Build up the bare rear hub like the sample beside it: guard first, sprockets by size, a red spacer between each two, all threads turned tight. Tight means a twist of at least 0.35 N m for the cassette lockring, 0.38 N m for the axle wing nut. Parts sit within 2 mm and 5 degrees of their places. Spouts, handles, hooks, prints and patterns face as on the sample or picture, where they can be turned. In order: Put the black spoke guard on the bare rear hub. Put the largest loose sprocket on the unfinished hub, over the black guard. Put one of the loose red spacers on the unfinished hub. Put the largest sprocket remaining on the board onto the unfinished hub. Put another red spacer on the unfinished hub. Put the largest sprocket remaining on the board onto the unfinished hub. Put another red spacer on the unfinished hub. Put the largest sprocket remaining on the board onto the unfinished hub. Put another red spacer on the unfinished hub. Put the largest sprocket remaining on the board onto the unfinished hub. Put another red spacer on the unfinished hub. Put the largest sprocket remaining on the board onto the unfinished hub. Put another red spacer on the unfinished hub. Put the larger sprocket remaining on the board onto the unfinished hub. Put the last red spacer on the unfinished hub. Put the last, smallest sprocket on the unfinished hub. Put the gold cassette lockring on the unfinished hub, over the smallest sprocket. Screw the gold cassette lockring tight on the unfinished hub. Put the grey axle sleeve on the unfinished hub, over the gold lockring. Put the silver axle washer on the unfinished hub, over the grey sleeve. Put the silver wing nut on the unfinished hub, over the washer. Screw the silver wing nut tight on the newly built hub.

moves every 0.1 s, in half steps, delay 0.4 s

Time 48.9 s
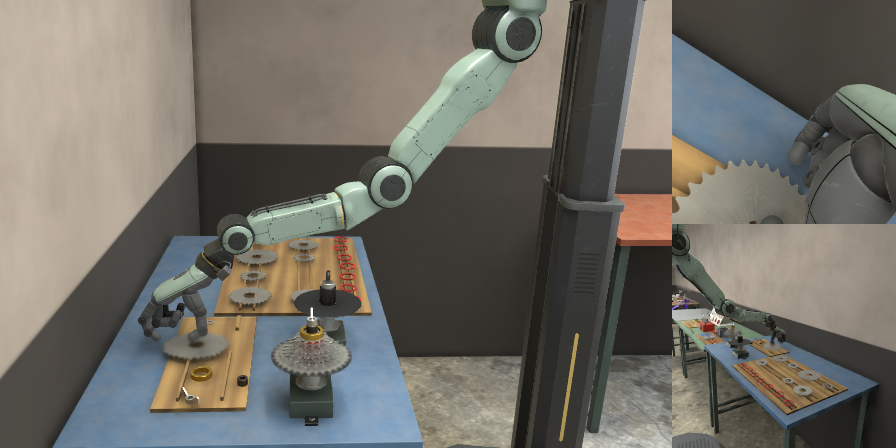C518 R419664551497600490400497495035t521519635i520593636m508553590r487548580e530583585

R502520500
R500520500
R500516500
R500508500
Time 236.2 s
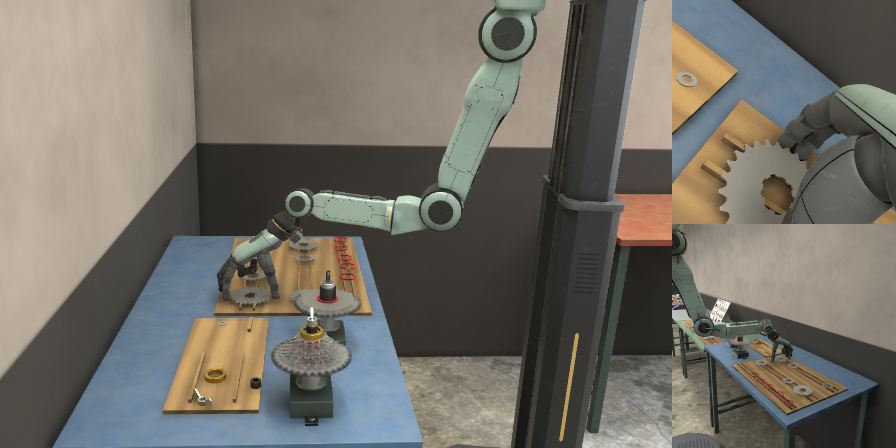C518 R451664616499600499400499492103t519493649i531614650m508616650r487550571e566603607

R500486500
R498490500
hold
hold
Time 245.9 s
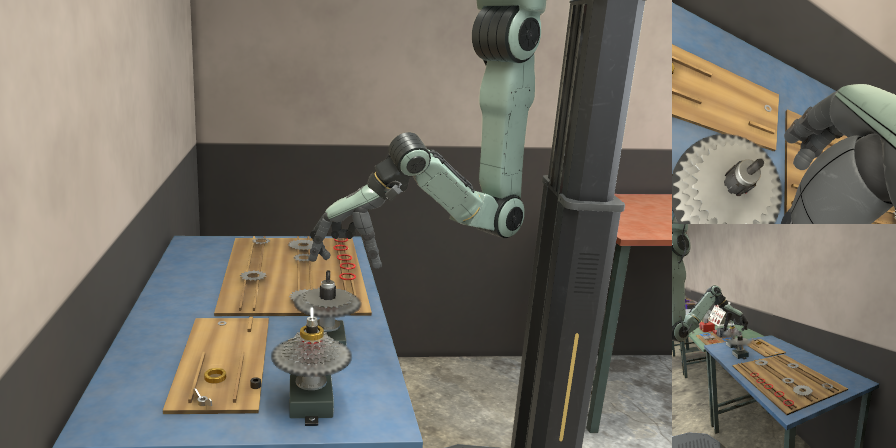C518 R509621566500600500404500527101t520487647i526626649m505587642r487549580e599606607

R498498502t500502501i500498501
R490496517t500505501i500495501
R482494536498498500500t500508501i500492501
R475498555496496500500t500510501i500491501
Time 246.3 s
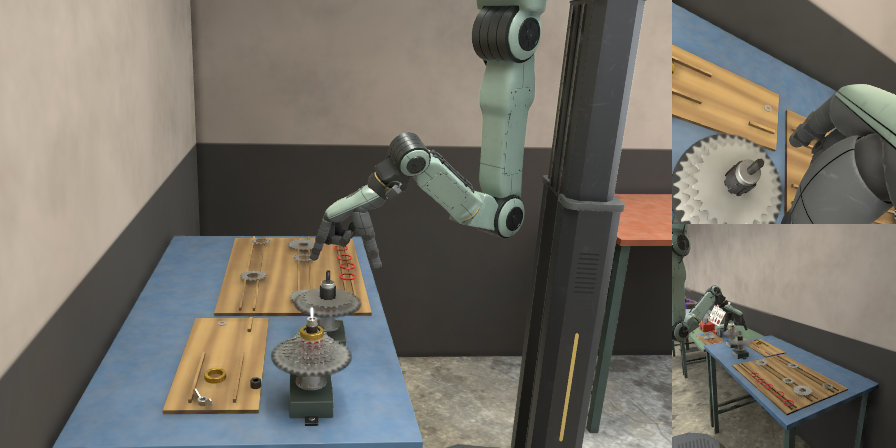C518 R509621566500600500404500527083t520487647i520625648m508553591r487549580e599606607

R473502567496494502500t500510500i500490500
R475508571496494502500i500490500
R481510570496494502500t500505499i500490500
R483512570496494502500t499503498i499490495
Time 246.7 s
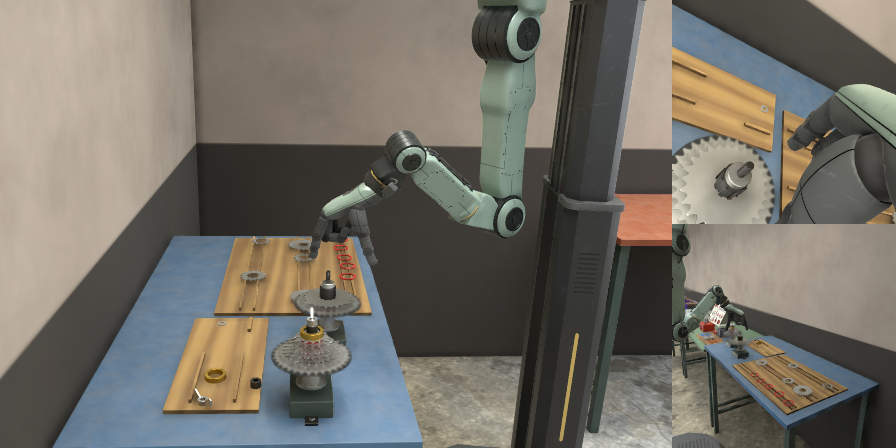C518 R507620570500600499404500526076t520491648i520619650m508553590r487549580e600606606

R487516570496492500500t499506500i500489490
R491520569496492500500t499508499i501490485
R493520569496494502500t500509495i501496492
R497522569496494502500t501511487i501497492
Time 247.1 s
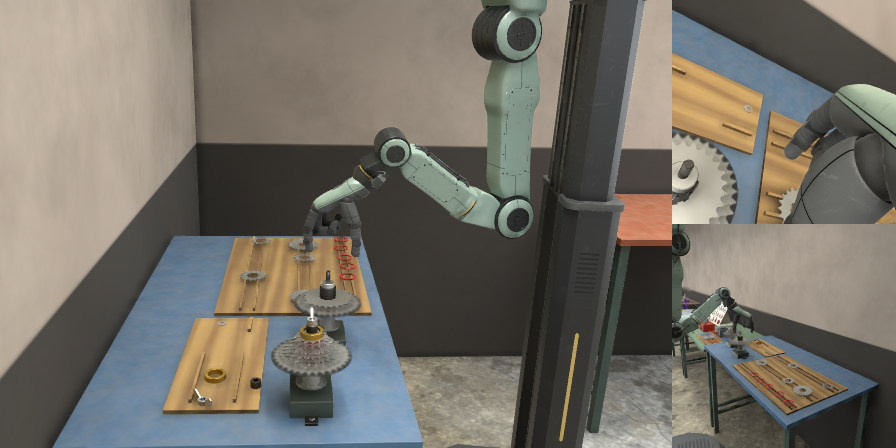C518 R501622587500600495402501521057t520502649i520604650m508553590r487549580e606606604

R499526568496492500500t502511484i500499498
R503528570494492501500t501511496i501493496m500499499r500500499
R508530574494492501500t499497503i500500499m500499500r500499500
R512534575496492500500t500499497
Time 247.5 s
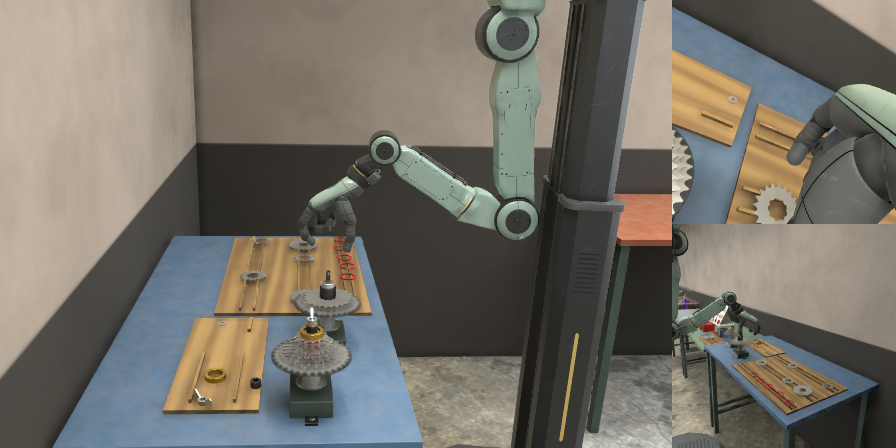C518 R499626603500600491401501515041t520513646i521593636m508553590r487549580e607605600

R516540577496490500500t500505495i500497499m500500499r500500499
R520546578494490501500t500499497i500501500m500501500r500501500
R524548578494492501500t500500497i500501500
R528552574496492500500m500500501r500500501
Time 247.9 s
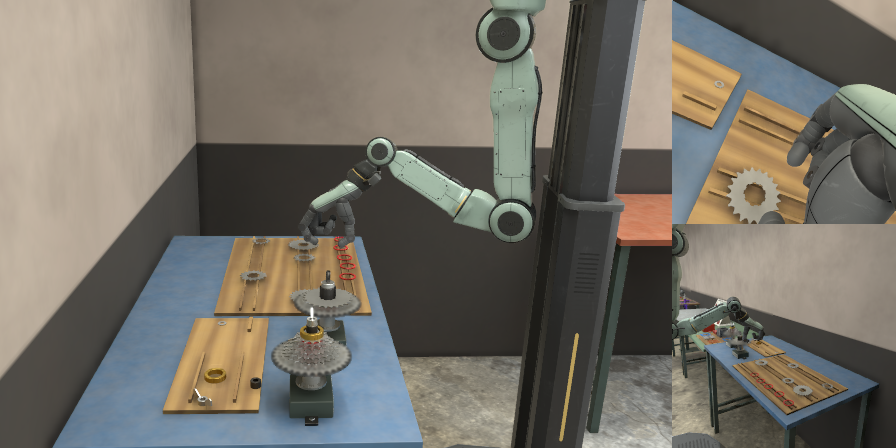C518 R500632617500599486400501509029t521522638i522588632m508552589r487548579e605606597

R531556567496492500500t501500497
R530558561496492500500
R529558549498494500500
R524554536500496498500
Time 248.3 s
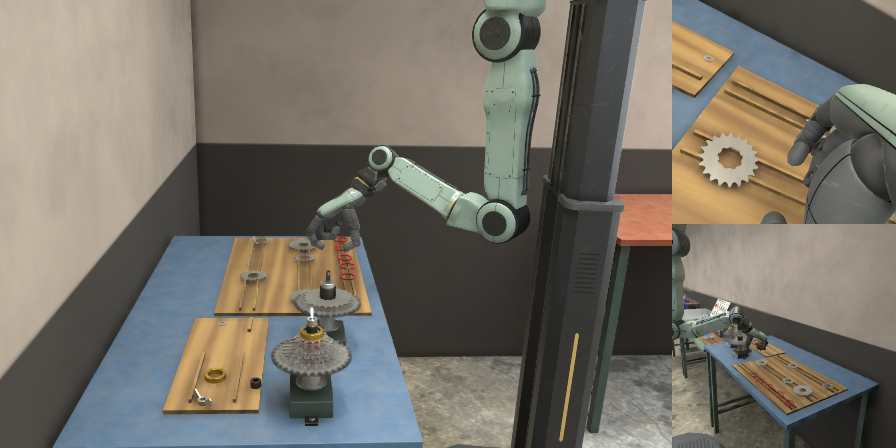C518 R504641634500598481400500502031t521521634i522590632m508553589r487549580e599606596

R516548520
R507532511
R502514504
hold
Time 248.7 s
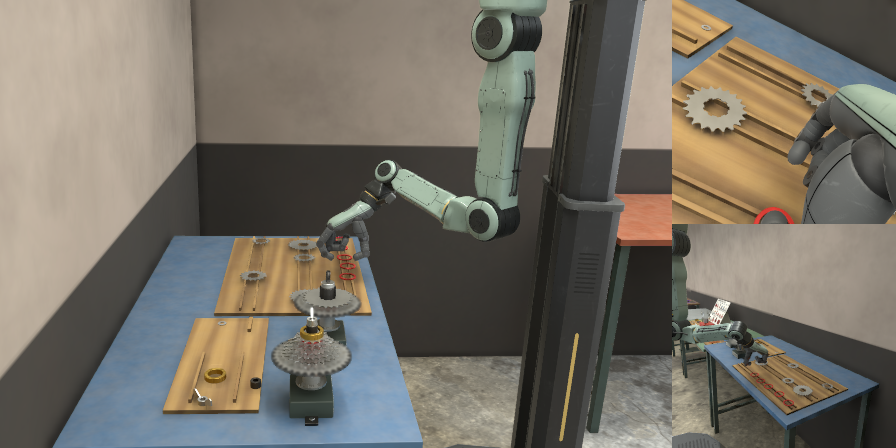C518 R511656648500597477400499495031t522522631i522591632m508552590r487548580e594606600

hold
hold
R500512500
R500524500
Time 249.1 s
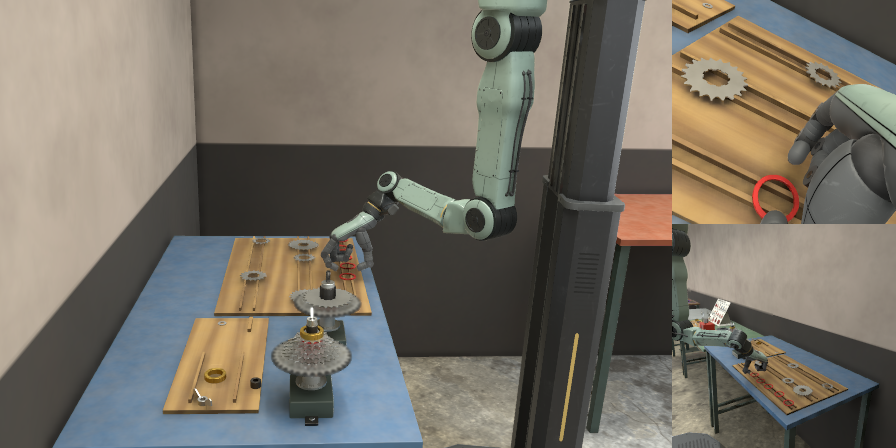C518 R513662650501597477400500495031t522522631i522591632m508552590r487548580e593606601

R500524500
R500518500
R500512500
hold
